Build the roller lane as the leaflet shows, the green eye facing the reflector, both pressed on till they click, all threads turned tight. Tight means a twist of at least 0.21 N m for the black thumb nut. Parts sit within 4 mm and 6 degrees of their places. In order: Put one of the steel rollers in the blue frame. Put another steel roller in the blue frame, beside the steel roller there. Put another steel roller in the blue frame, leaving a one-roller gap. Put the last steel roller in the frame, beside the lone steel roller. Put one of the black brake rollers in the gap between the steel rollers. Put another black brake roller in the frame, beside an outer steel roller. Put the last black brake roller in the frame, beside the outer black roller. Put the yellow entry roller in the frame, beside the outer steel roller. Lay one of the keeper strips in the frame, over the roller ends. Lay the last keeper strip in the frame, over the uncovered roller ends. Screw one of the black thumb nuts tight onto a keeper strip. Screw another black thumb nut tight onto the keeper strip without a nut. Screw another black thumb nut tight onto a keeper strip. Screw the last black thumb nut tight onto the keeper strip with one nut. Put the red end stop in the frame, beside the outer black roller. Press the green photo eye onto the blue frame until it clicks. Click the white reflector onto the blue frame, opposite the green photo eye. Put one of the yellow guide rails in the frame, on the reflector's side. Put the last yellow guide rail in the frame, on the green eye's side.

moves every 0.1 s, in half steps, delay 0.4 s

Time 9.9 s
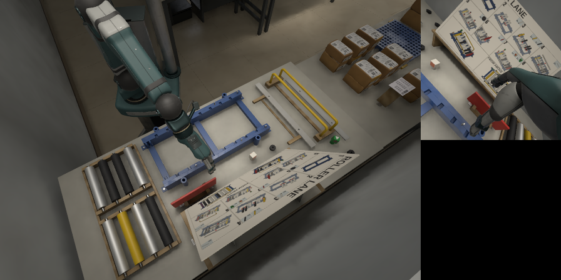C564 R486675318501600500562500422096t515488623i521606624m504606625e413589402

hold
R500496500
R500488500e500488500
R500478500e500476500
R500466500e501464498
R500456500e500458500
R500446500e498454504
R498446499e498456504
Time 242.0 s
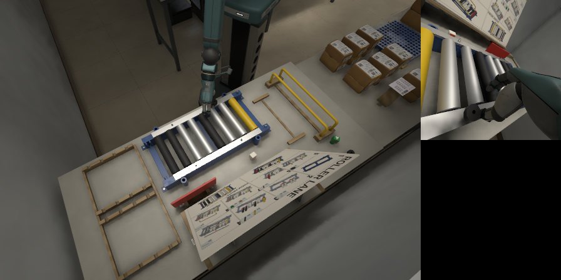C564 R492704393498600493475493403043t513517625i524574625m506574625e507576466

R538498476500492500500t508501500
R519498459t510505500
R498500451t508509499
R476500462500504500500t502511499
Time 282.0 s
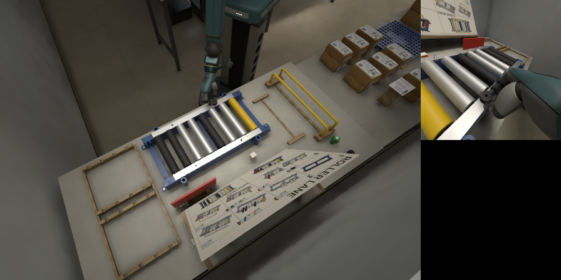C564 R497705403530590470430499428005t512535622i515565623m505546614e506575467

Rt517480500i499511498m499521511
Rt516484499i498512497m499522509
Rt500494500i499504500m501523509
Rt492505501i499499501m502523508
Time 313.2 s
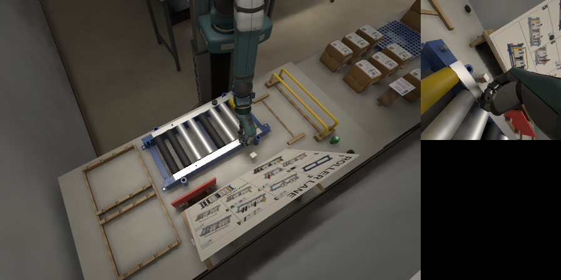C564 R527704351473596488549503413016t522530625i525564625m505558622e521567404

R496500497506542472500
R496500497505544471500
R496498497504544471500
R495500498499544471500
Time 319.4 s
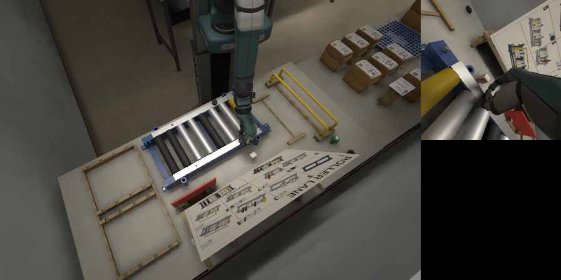C564 R528704351472595488550504414014t525532624i521564624m501557621e522567404

R493498495506544472500
R493498495504546471500
R493498495502546472500
R492498497499546471500
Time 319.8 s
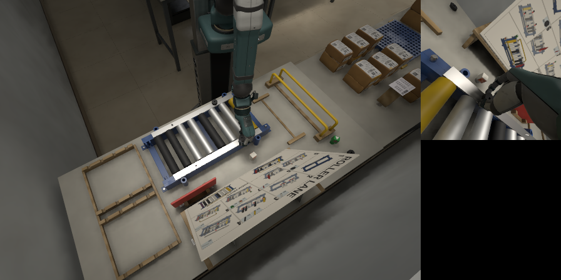C564 R528705351487599500528503404014t522531625i521564624m501556620e520567404

R492500497498546470500t506539481
R492498497497544470500t509539481
R490500498494544470500t511539480
R491500500491542469500t512539480
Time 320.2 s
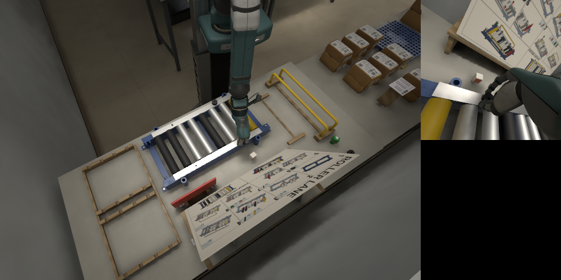C564 R528705351504600503502503400015t520530625i522564624m501556619e519567404

R491500500490540471500
R491500500492532475500t512540480
R493500504495526480500
R496500511496514488500t497513492i499484492m503491495
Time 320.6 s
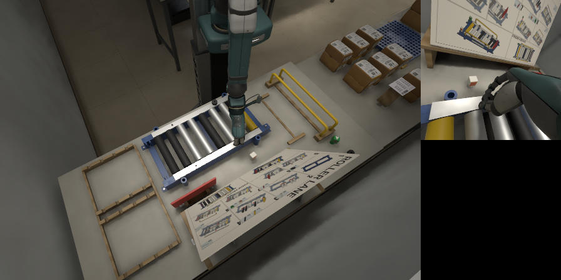C564 R528705351525597496473503404015t521530625i522563624m501556618e517569403

Rt497506496i499484492m503491494
Ri500483491m503490492
Ri501482490m503489491
Rt493489510i501499499m498508505
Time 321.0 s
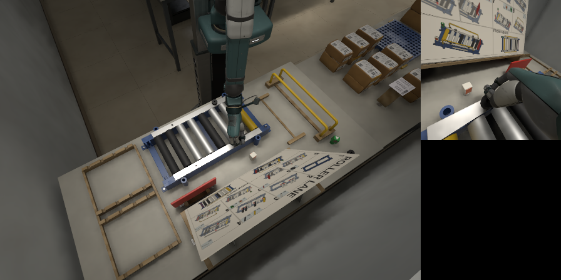C564 R527705349538591485455503411000t533565609i520556622m502551617e516570401

Rt489464517i498511498m497516504
R501498511t490464516m498517505
Rt492464511i497511498m499516502
Rt490463510i497515501m498513502
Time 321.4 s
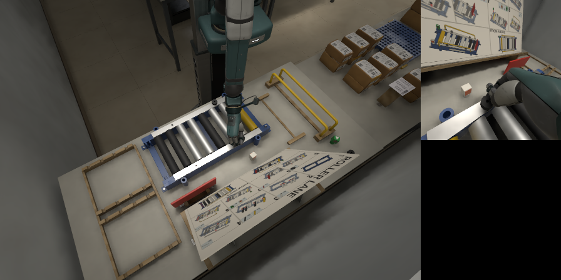C564 R527705349538591483454503411000t532568607i520555621m503550616e516571401

Rt489464508i498509502m498507501
Rt487464507m499501500
Rt486464506
Rt486463507i500499500m499499500
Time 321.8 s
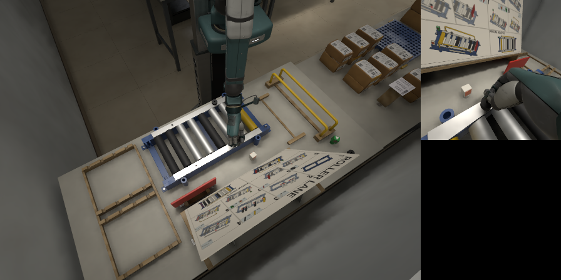C564 R526704349538591483454503411001t526553616i516569619m500570621e516570401

Rt485461508
Rt485458510
Rt486457510m500501501
Rt488456509
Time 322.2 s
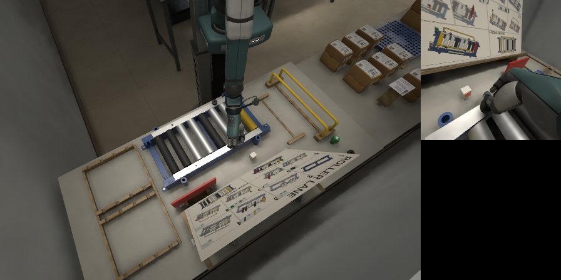C564 R527704347538591483454502411011t524549614i514576621m499573621e516570401

R503506530504498503500t490455508m501501500
R505506529508486512500t492454508
R509504527511472521500t494453508
R511504526514458533500t497452507
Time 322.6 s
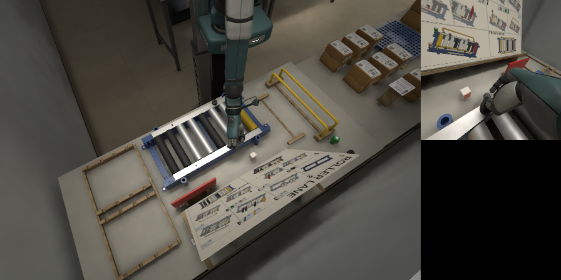C564 R526704347538591482454502411013t523546615i514575621m498573622e516570401

R512502525514448538500t499452508
R513504527512444541500
R515506530509440540500
R513514527504440540500t499452506
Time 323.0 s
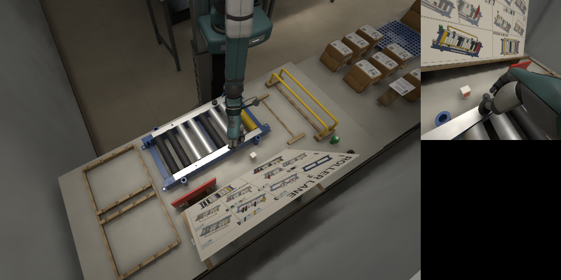C564 R526704347531595489464501407014t524546616i514575621m499574622e517568403

R509522513500440540500t501458503
R504526513495442540500t501461502
R504510504489444537500t494488499i502499501m502499501
R504502507488454530500t490520501i503499503m503499502
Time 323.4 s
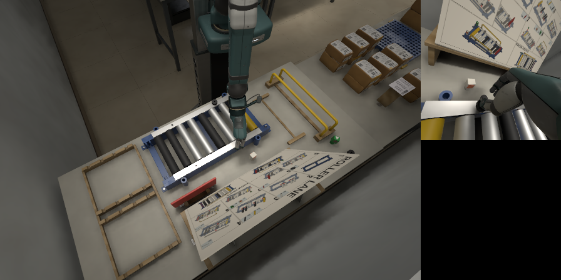C564 R528701349504600501503501400028t526531621i514575621m499574622e519565406

R504500503488466521500t491529501i504499503
R504500500495482512500t498522500i504498502m502499501
Rt502509499i503498501m502500501
Rt503501500i502499501m502500501
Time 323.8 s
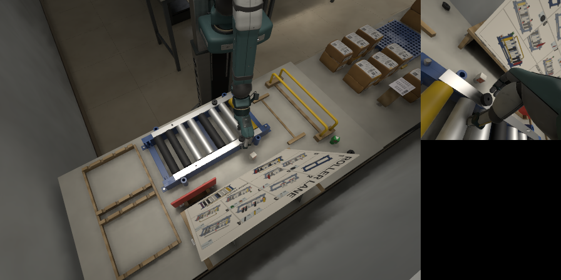C564 R528704351478597493541503409063t523496624i515575622m500574623e521567404

hold
hold
hold
hold
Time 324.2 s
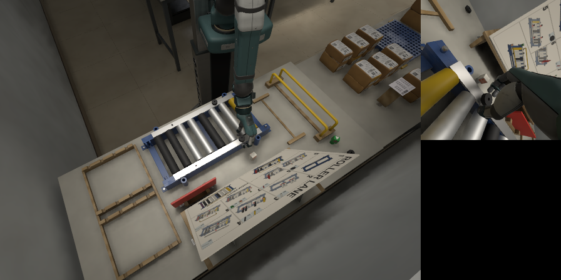C564 R528704351472595487551504414037t519521624i520573625m503573624e522567404

hold
Rt500508500i500493500m500493500
Rt501526497i501486499m500484498
Rt503536489i500477492m501479490
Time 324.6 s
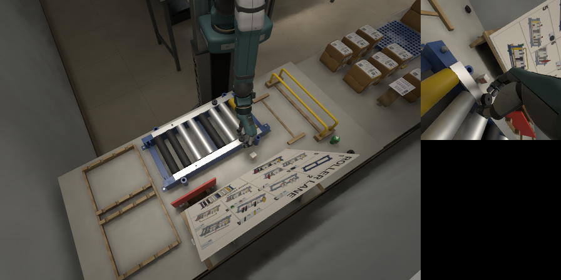C564 R528704351472595487551504414038t520520625i521573625m504573625e522567404

Rt504540482i499478491m501479489
R501500497t503541479i499478491m501480487
Ri499478491m501481487
Rt503541479m501481487
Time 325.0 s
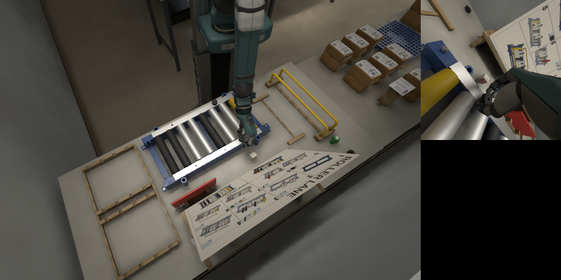C564 R528704351472595487551504414019t520529625i521565625m504562624e522567404

hold
hold
R502500499501508493500
R502500499505520487500
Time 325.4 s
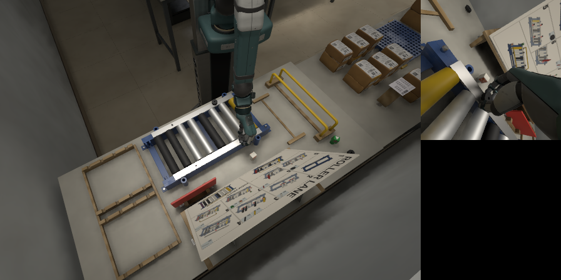C564 R527704351472595488551504414016t522530625i523564624m505558621e522567404

R501498497507530479500
R498500496508536476500
R498500496507540474500
R496500497506544472500
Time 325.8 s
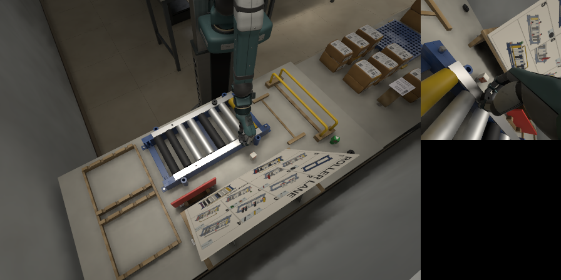C564 R527704351475596491545503411017t521530625i524564624m506558621e521567404

R496500500505544471500
R496500500504544471500
R496502500501544470500
R494502501498544470500
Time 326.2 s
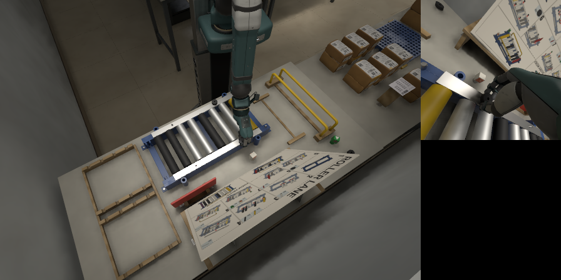C564 R527704350492600501520503402017t516528625i524561624m506559620e520567404

R494502501497544470500
R494504501496544469500
R493504504494542470500
R493504504492538470500
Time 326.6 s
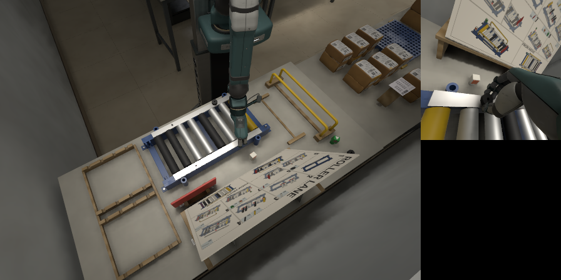C564 R527704351512599501491502400017t509529624i524560623m506561620e518567404

R493506504492532475500
R495506503495524480500
hold
R496506502500506496500
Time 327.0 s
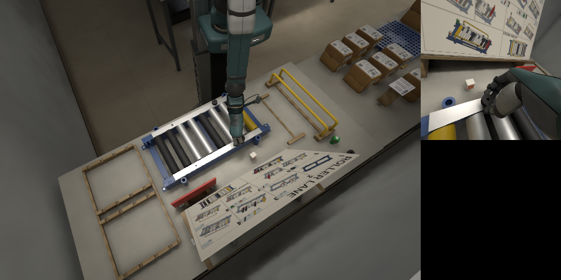C564 R527704351531594490464502407015t504530623i524559623m506561621e517569402

hold
R496506502499502498500
hold
R501502497
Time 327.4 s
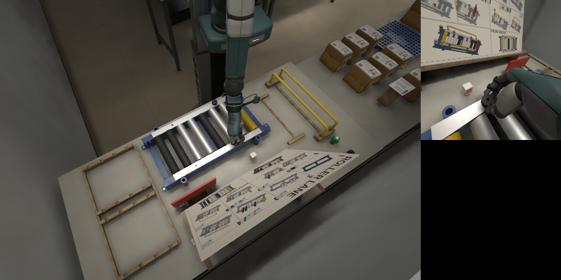C564 R527704351538591484455503411014t502532623i524560623m507561621e517570401

Rt518516495i499499498m500500499
Rt516478501i500511498m501512499
R504500496t516477501i500511498m502511498
Rt516480500i500511497m503511497
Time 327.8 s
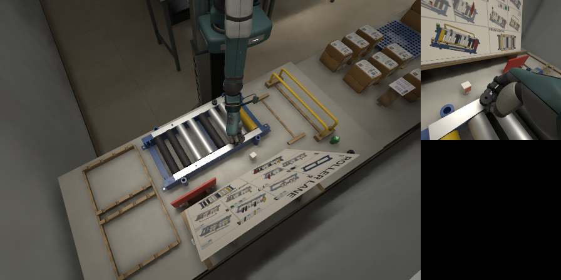C564 R526705351538591484454504411008t504535622i524561624m506555619e516570401

Rt511489500i500508501m501514502
Rt502500501i499502503m498508505
R498500501t498506502i498496503m497500505
Rt496508501i498496502m497497504
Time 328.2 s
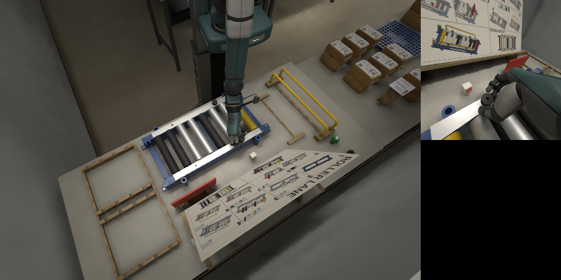C564 R527705351538591484454503411039t520515623i524573621m508567617e517570401

Rm498498504
Ri499500501m497497504
Rm497496503
Rm497498504
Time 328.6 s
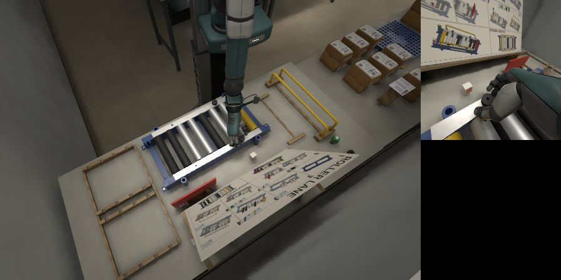C564 R527705351538591484454503411041t522518624i522573624m506573622e517570401

Rm498501503
R501504506t494497500i502503500m502507499
R503482505m502509498
R512456501503496501500m503509498
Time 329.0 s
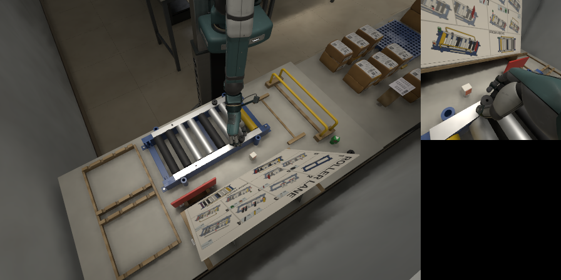C564 R527704350538591483454502411037t521520624i522573625m503570626e516570401

R550450502502478508500m502503500
R595464507501458515500m501499500
R623480506501448520500
R635488502499444521500m500498500
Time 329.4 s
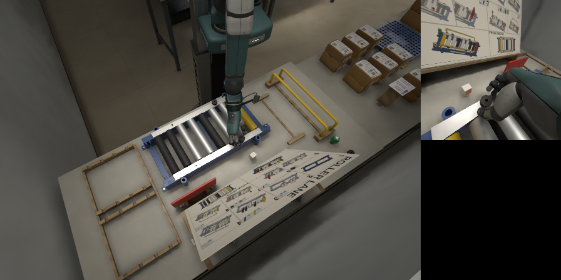C564 R527700351538591484455503411044t515517624i523576625m505578625e517566405

R638494499499444521500
R640498493498446519500
R640504486497450517500
R639508478496452515500
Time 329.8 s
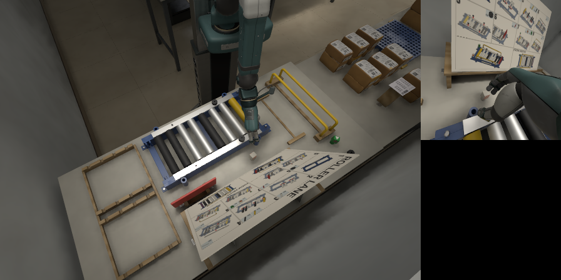C564 R549694352529596496487499401044t515517624i524576625m506577625e527562411

R637514470496456515500
R634518465495460513500
R628524457495466512500
R622528448494470510500
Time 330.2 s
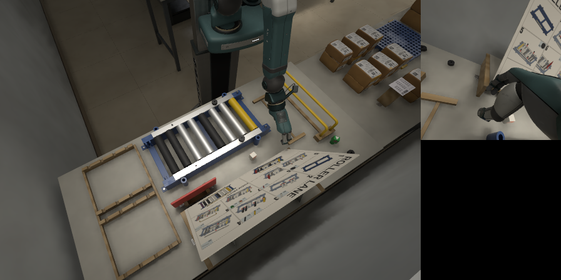C564 R576695349516599502524499403044t515517624i524576625m507576625e540566411

R616532440494474510500
R608534438495478507500
R590536447496484504500
R566536458496488502500
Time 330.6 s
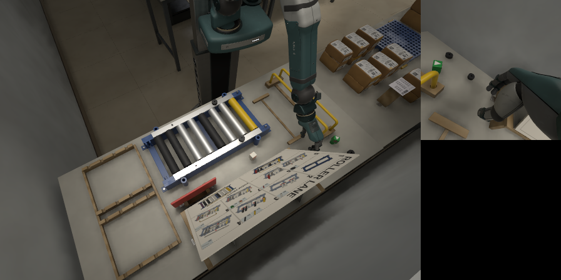C564 R601700340505600502548499412044t515517624i524576625m507576625e552577407

R538532477498494501500
R515526490
R503516496
hold
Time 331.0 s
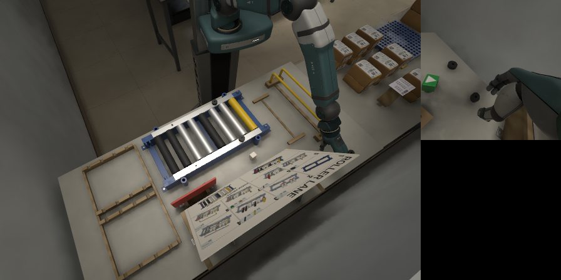C564 R620707329500600500559500419044t515517624i524576625m507576625e561594403

hold
hold
R501514502
R504530503498498501500
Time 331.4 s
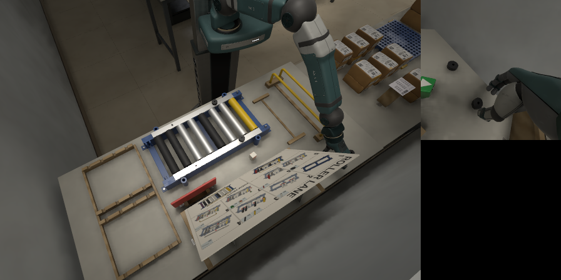C564 R622710328500600500559500419044t515517624i524576625m507576625e562599402

R504540503
R501540502
R500532500
R500524500
R498514501
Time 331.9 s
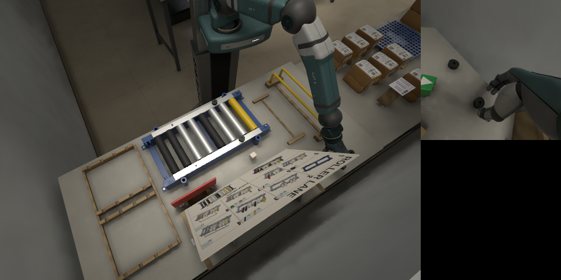C564 R622714328500600500560500420044t515517624i524576625m507576625e563603401

hold
hold
hold
Rt500505500i500495500m500496500
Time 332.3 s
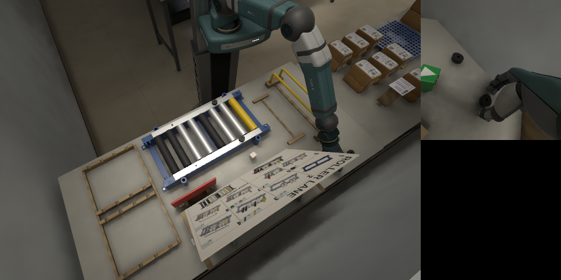C564 R622721328500600500560500420044t515517624i524576625m507576625e564607400

hold
Rt500505500i500495500m500496500
Rt500504500i500495500m500496500
Rt500504500i500495500m500496500
Rt500504500i500495500m500496500
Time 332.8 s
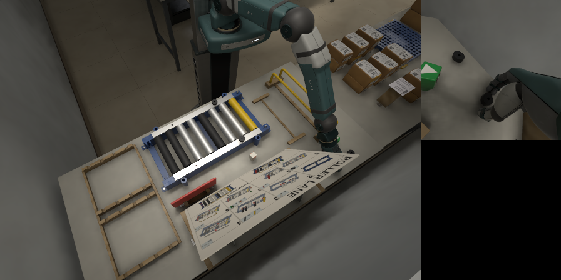C564 R622721328500600500560500420040t515519624i524573625m506574625e564607400

Rt500504500i500495500m500496500
Rt500505500i500495500m500496500
Rt500502500i500497500m500496500
Rt500499500i500501500m500496501
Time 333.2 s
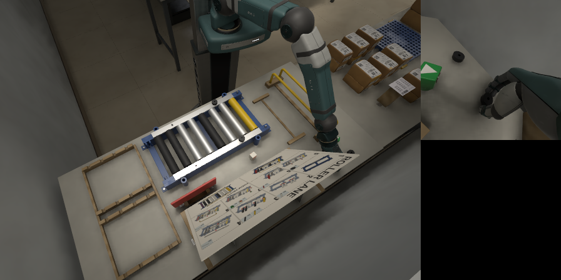C564 R622721328500600500560500420029t515524624i524567625m506569625e564607400

Rm500496500
Rm500495500
Rm500494500
Rt500506499i500497499m500499499
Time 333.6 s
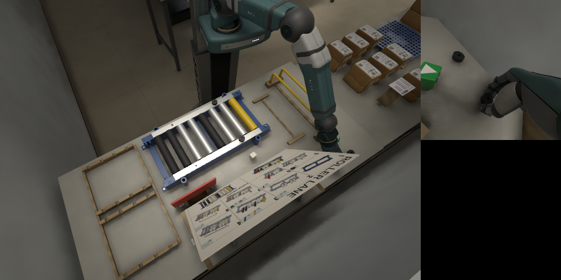C564 R622721328500600499560500420023t515526625i524564626m506563625e564607400

Rt501512497i499495498m500498498
Rt501512497i499495499
Rm500496498
Rt501511498i499494499m499494498
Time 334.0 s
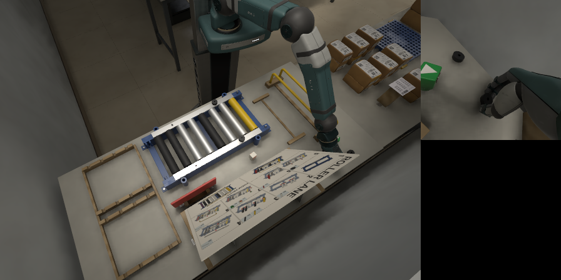C564 R622721328500600499560500420023t515525625i524565626m507559626e564607400

Rt501513497i499492498m499493497
hold
Ri499492498
R500490500
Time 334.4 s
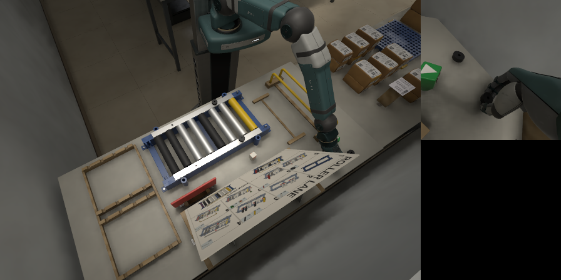C564 R622721328500600500560500420019t515528624i523564626m507561625e564607400

R500474500
R500450500
R500424500
R500402500
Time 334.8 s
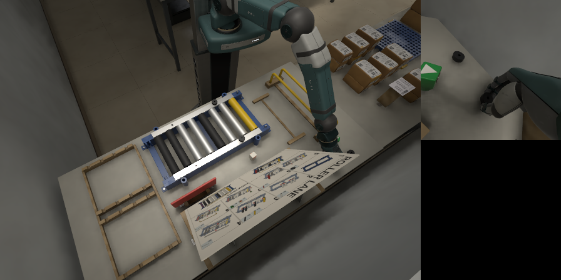C564 R622721328500600500560500420019t515528624i524563626m506560625e564606400

R500390500t501515496i499492497
R498386501t501514496
R498384501t501516496m500493498
R500384500t501514496m500494498
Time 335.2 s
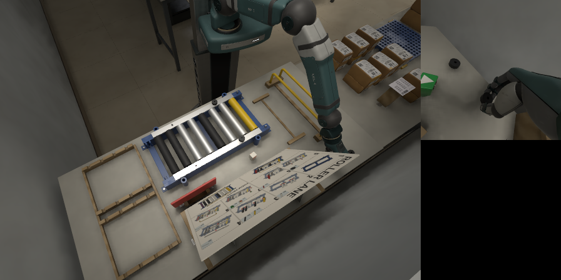C564 R622708328500600499560499420019t515528624i524563626m506560625e562595403

R500386500t501515496i499492498
R498386501t502514496
R496386500
R479390499500504500500
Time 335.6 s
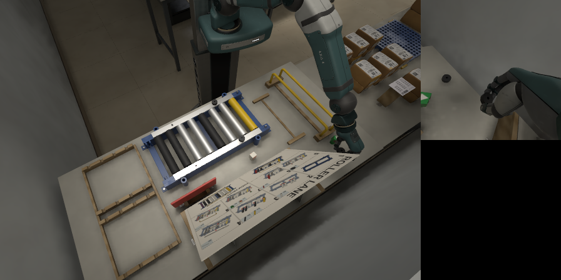C564 R622685328500600499560499420018t514528624i524563625m506560625e557580409

R454402498500506500500
R427426496500510500500
R404456496500514500500
R390480494503516501500
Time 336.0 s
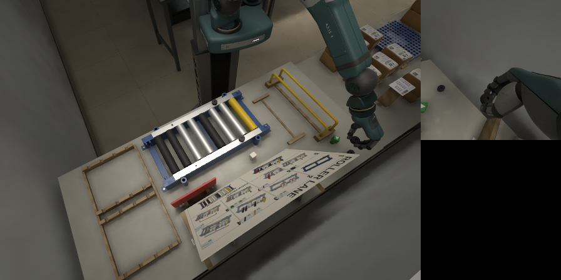C564 R621661328500600499560499420018t514528624i524563625m506560625e552569415

R385494493503518501500t502515496i498491497m500493497
R382498492500518500500t502517495i498490497m500492497
R383500493500518500500t502519494m500491496
R381500494501520502500i498489497
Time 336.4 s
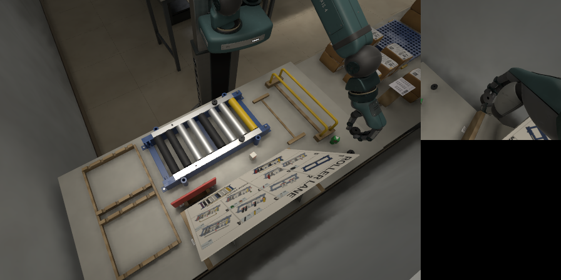C564 R605648328501600499553499415018t514528624i524563625m506560625e542559420

R380502492501520502500t502517495i499490497m499493497
R379502491501520502500t503519494m499492496
R380500492500522500500i498489496
R382500492500522500500
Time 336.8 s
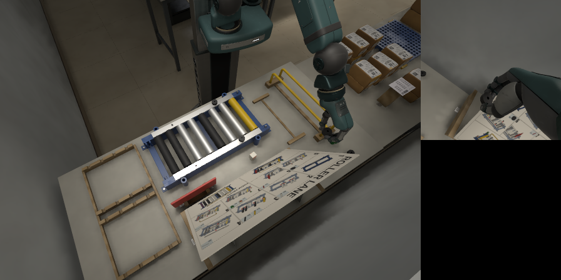C564 R581647327501600499541499409018t515529624i524563625m507560625e532553424

R380500492501522502500
R380500492501522502500
R380500492500522500500
R380500492500522500500
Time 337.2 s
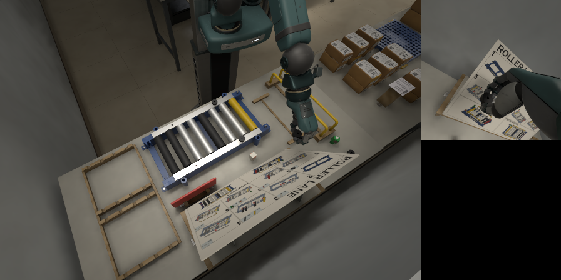C564 R557647326501600499527499404018t515528624i524563625m506560625e524550426

R380500492501522502500
R378500493501522502500
R378500493500524500500
R379500495500524500500
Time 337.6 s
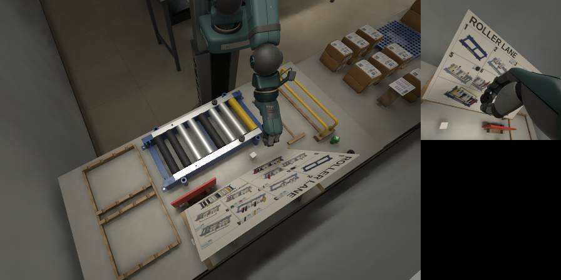C564 R534647324500600499511499401018t515528624i523563625m506559625e517549428

R379500495500522500500
R381506494499522503500
R384520495500520500500
R397544495500518500500
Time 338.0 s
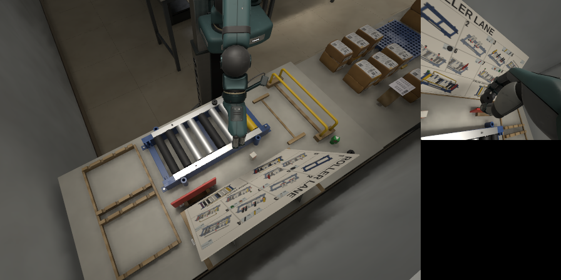C564 R510647323501600500494500400018t515528624i523563625m506559625e511549427

R420572495500514500500
R450598498500508500500
R476610501
R492614502498500501500
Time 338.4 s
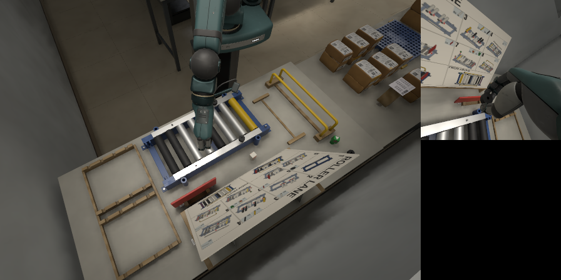C564 R486650322500600500479500402018t515528624i523563625m506559625e503552423

R498616501498500501500
R498608501
R500594500t502516496i499491497m500494498
R500572500t502518495i499490497
